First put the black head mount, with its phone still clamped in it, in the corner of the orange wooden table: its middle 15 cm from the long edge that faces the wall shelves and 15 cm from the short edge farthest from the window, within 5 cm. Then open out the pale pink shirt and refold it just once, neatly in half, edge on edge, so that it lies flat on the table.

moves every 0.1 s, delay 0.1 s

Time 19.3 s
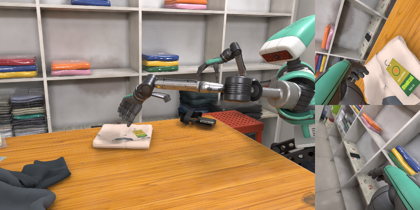C516 R570567650481598509411479540096t515488623i521606624m504606625r487607622l472604602e644587676 L465598538456589493519502402075t515498624i521408625m504408626r488407622l472406607e567553498

L495528507499507502500
L498524503
L499519501
L500513500
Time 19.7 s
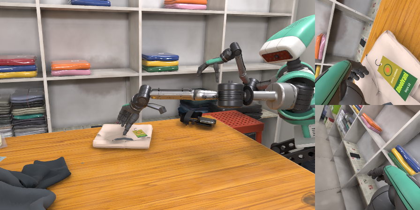C516 R570567650481598509410479540096t515488623i521606624m504606625r487607622l472604602e644587676 L463608540453588496510500400075t515498624i521408625m504408626r488407622l472406607e566559503

L500511499
hold
hold
L500503499i501501500
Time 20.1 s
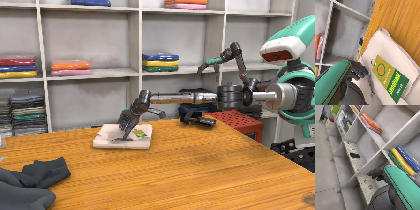C516 R571567650481598509411479540096t515488623i521606624m504606625r487607622l472604602e644587676 L463611540453588496510501401076t515498624i520407625m504408626r488407622l472406607e566560503

hold
hold
Li501502501
L502503498499497500500
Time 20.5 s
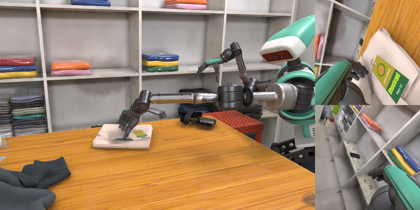C516 R571567650481598509411479540096t515488623i521606624m504606625r487607622l472604602e644587676 L463611540453588496510501401076t515498624i520407625m504408626r488407622l472406607e566560503

L507503493499490499500
L513504488499483498500i502502500
L516504485500480498500
L517503486500480498500i502504500
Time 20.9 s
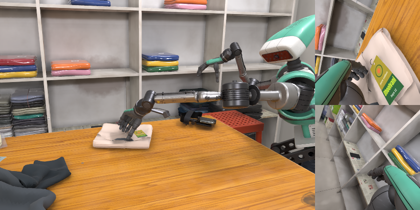C516 R570567650481598509411479540096t515488623i521606624m504606625r487607622l472604602e644587676 L467612537456589488529502404077t515498624i520405625m504408626r488407622l472406607e570554491

L517503486500480498500i502505501
L516504486500479498500i501506501
L516504485501479498500t500501500
L516504485500479497500i501507501
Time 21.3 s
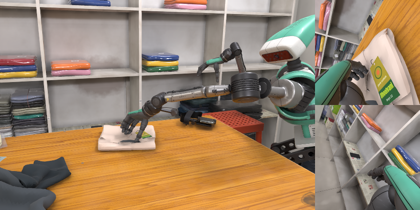C516 R571567650481598509411479540096t515488623i521606624m504606625r487607622l472604602e644587676 L473612531462590478554503416077t515498624i521405625m504408626r488407622l472406607e574545484

L517505484500480497500i501507501
L516505485500479497500i501508501
L516505484501479498500
L516505484500479498500i501508501
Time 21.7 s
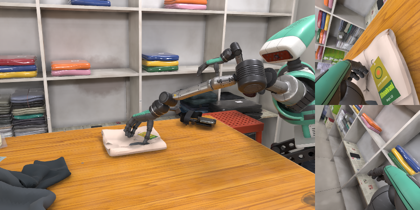C516 R571567650481598509411479540096t515488623i521606624m504606625r487607622l472604602e644587676 L480612526472591471575503434076t514498624i521407625m504408626r488407622l472406607e578535485

L516505484500479498500t501501501
L516506485501479498500
L516506485501479498500
L516507484501479498500t501499500i500504500r500503500l500502501
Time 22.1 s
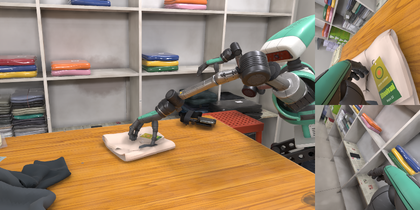C516 R571567650481598509411479540096t515488623i521606624m504606625r487607622l472604602e644587676 L486613520481593467591503458076t514498625i522408626m504408626r488407622l472406607e580530485

L516507484501479498500t501491500i499505500m500502499r500505500l500505502
L516507484501479498500t502483500i499509501m500505500
L517507484501478497500t502482499i500512501m500506500r500504500l500504501
L516507484501479497500t502491499m500506500r500505500l500505500
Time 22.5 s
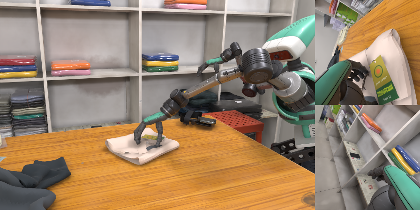C516 R571567650481598509411479540096t515488623i521606624m504606625r487607622l472604602e644587676 L492613515492594465599503485057t514483625i520410626m504412625r488412622l473411609e581528485

L516507484501480498500i500511499m500507499r500509500l500508500
L513508486501484498500t501502500m500506500r500509500l500508500
L509508491500490498500t501503500i500509500m500505500r500507500l500506500
L504507495500496498500m500503500r500505500l500505500
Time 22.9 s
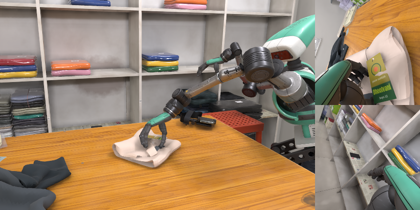C516 R571567650481598509411479540096t515488623i521606624m504606625r487607622l472604602e644587676 L496613511500594466600502506048t514480624i520416625m504419625r488422622l473421609e582527485

Lm500502500r500504500
Lt502503500
hold
Ll500501500
hold
Lt501502501
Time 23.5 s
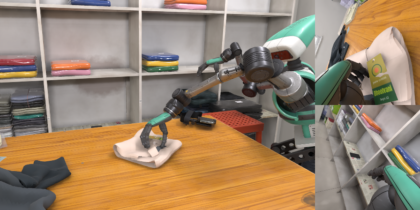C516 R571567650481598509411479540096t515488623i521606624m504606625r487607622l472604602e644587676 L496613511500594466600502506049t514483624i520417625m504421625r488426622l473424609e582527485

hold
hold
hold
hold
hold
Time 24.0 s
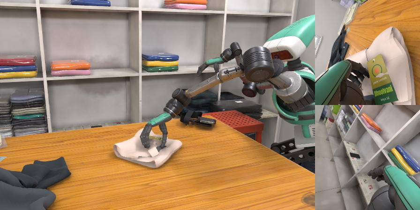C516 R571567650481598509411479540096t515488623i521606624m504606625r487607622l472604602e644587676 L496613511500594466600502506050t514483624i520417625m504421625r488426622l473424609e582527485

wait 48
L505507495500494498500t501505501i501502501m500498501r500497500l499497500
L509507491500487498500t501514501i501493501m500489501r500486501l500490500
L512507489500482498500t501522500i500484500m500480500r500478500l500480497
L513507488500481499500t502521499i500488500m500480499r500476499l500480495
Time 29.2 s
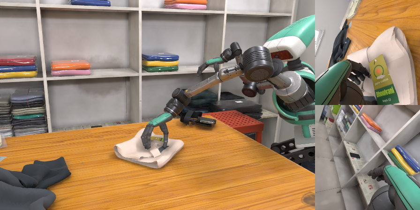C516 R571567650481598509411479540096t515488623i521606624m504606625r487607622l472604602e644587676 L499613509505594467598502520069t513493625i521408626m504410626r488413623l473413609e582526486

L512506487501480499500t503519497i500488498
L512505488501480499500t504515497i500492498l500494497
L512504488500479499500t504512497l500497499
L512503489500480499500t504508497
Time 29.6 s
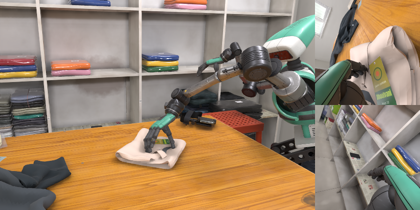C516 R570567650481598509411479540096t515488623i521606624m504606625r487607622l472604602e644587676 L503614504514594470589501545096t514511623i521395624m504398625r488398621l473399604e581526488

L512503489500480499500
L512503489501480500500i500501500
L512502489500480500500t500488504i500506502m500505501r500503500
L512502489500480499500t500468505i499516504m500511501l500502501
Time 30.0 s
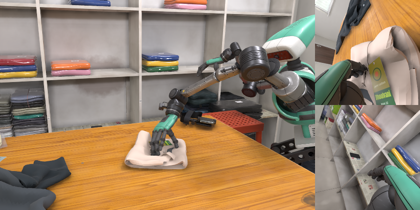C516 R570567650481598509411479540096t515488623i521606624m504606625r487607622l472604602e644587676 L508614501521595476574500567096t516512622i521395624m504399625r488398621l472399604e580527489

L513502489500480499500t501452501i499524504m500514500
L513503488500480500500t502459500i499522504m500512500r500503500l500504502
L512504487501480500500t502478498i500517500m500510499r500508500l500507503
L512504488501480499500t502486493i500525495m500522498r500513500l500511504
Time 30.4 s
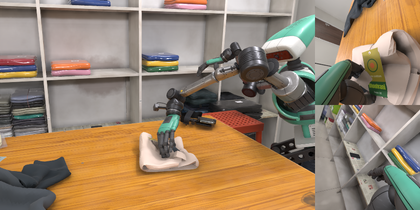C516 R571567650481598509411479540096t515488623i521606624m504606625r487607622l472604602e644587676 L512613497526595481556501583042t515469626i520413629m504413626r488402621l473402606e579527489

L513505489501479499500t501498496i500518495r500516500l500515503
L513505490500480499500t500502498i500513497m500515499r500517500l500516501
L512503490500480500500i500507499m500510500r500517500l500517500
L512502490500480500500t500503501i500503500m500506500r500518500l500516500
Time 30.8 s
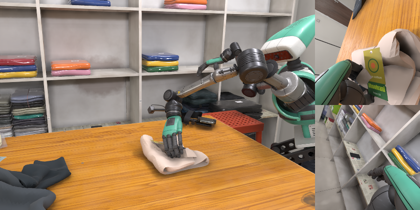C516 R570567650481598509411479540096t515488623i521606624m504606625r487607622l472604602e644587676 L516614493530595490529501596020t515469622i521433624m504435624r488425621l473424609e579529489

L512502489500480500500t500503501i500500501r500514500l500513500
L512502490500480500500t500503501m500501500
L511502490500480500500i500498501
L511502490500480500500r500502500l500502500
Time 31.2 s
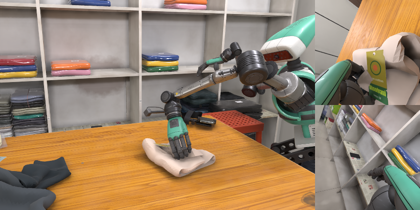C516 R570567650481598509411479540096t515488623i521606624m504606625r487607622l472604602e644587676 L520613490530595499502501600023t515474624i521435625m504437625r488438622l473436609e578530488

L512502489500480500500r500502500
L512502490500480500500
L512502490500480500500t501499500l500501500
L512502490500480500500
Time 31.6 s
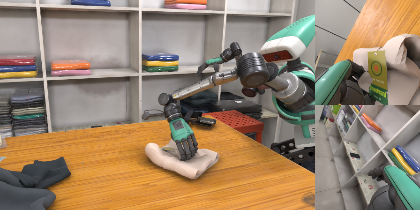C516 R570567650481598509411479540096t515488623i521606624m504606625r487607622l472604602e644587676 L524613487529595506479501598024t515474624i521435624m504437625r488439622l473438609e578532486

L512502490500480500500
L512502490499480501500m500501501
L512502490499481500500t501499500r500501500
L511502490500482500500
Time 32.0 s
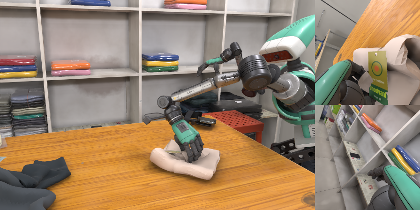C516 R570567650481598509411479540096t515488623i521606624m504606625r487607622l472604602e644587676 L529613483525596513451501587024t514475624i521435624m504438626r488440622l473438609e580534482

L508502493500487500500i500498501m500501500l500501500
L504502496500493500500r500501500
Lt501498500i500498501
Lm500501500r500501500
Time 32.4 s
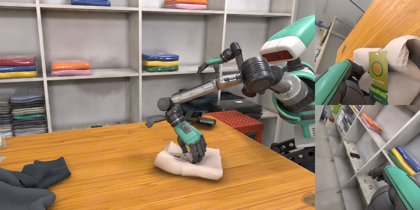C516 R570567650481598509411479540096t515488623i521606624m504606625r487607622l472604602e644587676 L530613481524596516441501581024t514475624i521436625m504438626r488440622l473439609e580535480

Lr500501500
Lt501497500i500498501l500501500
Lm500501500r500501500
Li500499501m500502500r500502500
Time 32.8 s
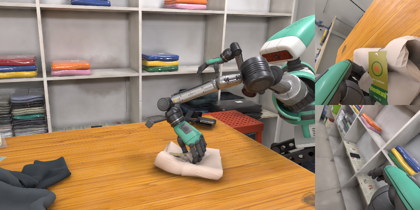C516 R570567650481598509411479540096t515488623i521606624m504606625r487607622l472604602e644587676 L530613481524596516441501581023t514475625i521436625m504439626r488441622l473440609e580535480

L501500499t501496499l500501500
L501496499
L501493500i500499500m500502499r500502499l500502500
L501490500
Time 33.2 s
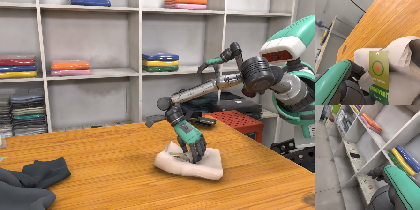C516 R570567650481598509410479540096t515488623i521606624m504606625r487607622l472604602e644587676 L530612481524596516441501581020t514473624i521436625m504440626r487442622l473441609e581534480

L501488500
L501486500500502500500
L500481500500507501500e505488501
L500473501500513501500e510478505
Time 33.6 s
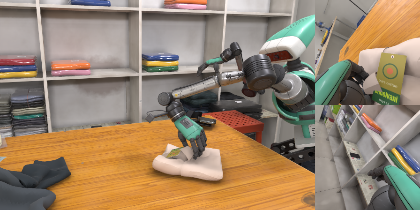C516 R570567650481598509410479540096t515488623i521606624m504606625r487607622l472604602e644587676 L531606481524596515444501583018t515472624i521436625m504441625r487444621l473442609e583531480

L500471503500517501500t500501500i500499500m500499500r500498501l499498501e513476504
L500476504500518501500t500507501i500493501m500490501r500489501l498489502
L499484504500519501500t500514501i500485501m500484501r500483501l499481501
L499488504500519500500t500515500i500484500m500481500r500481500l500479499
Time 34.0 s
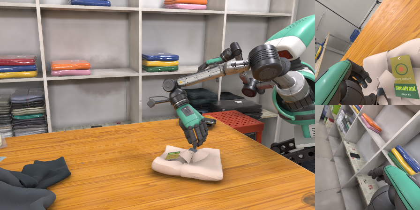C516 R570567650481598509411479540096t515488623i521606624m504606625r487607622l472604602e644586676 L530597482525596510463500593027t515475624i521431626m504436626r487437622l472435611e586525480

L499488505499519500500t500511500m500485500l500487499
L499487506499519500500r500490499l501491499
L499487506500519501500m500496500
L499487506500519501500
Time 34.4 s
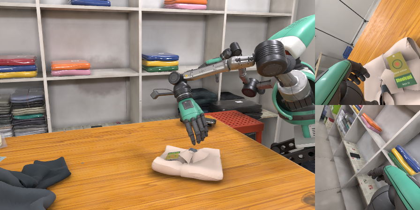C516 R570567650481598509410479540096t515488623i521606624m504606625r487607622l472604602e644587676 L530592484526596502493500600056t515489625i521418625m504418626r487419622l472416610e591520479

L500488505500518500500
L500490504500515500500r500499500
L500494503500510500500
L500497501
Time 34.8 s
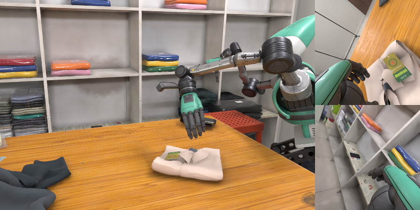C516 R570567650481598509410479540096t515488623i521606624m504606625r487607622l472604602e644587676 L530588486526597496514500599057t515489625i521418625m504417626r487417621l473415609e595518477

L500499500
hold
hold
L501505499500495499500t500495500i500505500m500506500r500505500l500504500
L501510498500489498500
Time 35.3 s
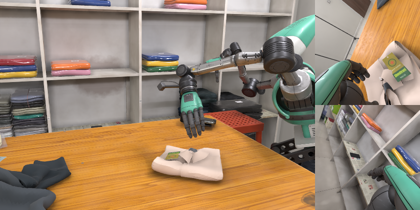C516 R570567650481598509411479540096t515488623i521606624m504606625r487607622l472604602e644587676 L530588486526596496515500599056t515489625i521418625m504417626r487417621l473415610e595518477

L501514498501484497500t500495500i500505500m500506500r500505500
L500515498501483497500t500496500i500504500m500504500r500504500l500503500
L501516498500482497500t500499500i500501500m500501500l500504500
L501516497500482497500t501490499i500505500m500503499r500502500
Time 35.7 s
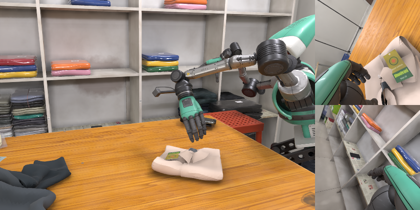C516 R570567650481598509411479540096t515488623i521606624m504606625r487607622l472604602e644587676 L530593485530595502496499600045t515483625i521424625m504424626r487423621l473420610e590521479

L501515498501484497500t500498500i500501500m500501500l499500500
L501514498501488497500t500493499i500504499m500503499l500501500
L501516499500492499500t500503500i500499500m500499500
L501518499500496500500m500499500
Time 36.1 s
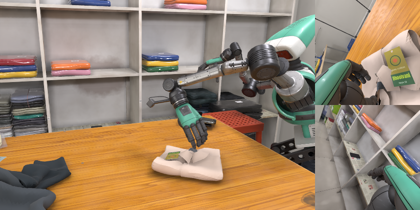C516 R570567650481598509411479540096t515488623i521606624m504606625r487607622l472604602e644587676 L531600485533594509473500596035t515477624i521427625m504427625r487425622l473423610e584526482

L501519500500498500500
L500518500500498500500
L500512500
hold
